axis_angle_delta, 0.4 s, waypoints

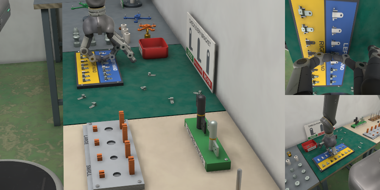R 485 64 805, 4 0 -100, 100 7 4, 1, tips 0 -13 159, 30 112 167, 0 11 160, -30 111 167. Camera 521 -1571 1446, 6 90 -43, 100 -8 -2

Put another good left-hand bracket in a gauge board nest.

position: 0.0 0.0 0.0; gripper: 0.6; thumb: 0.0 -0.3 0.0; index: 0.0 0.0 0.0; middle: 0.0 0.3 0.0; ring: 0.0 0.0 0.0
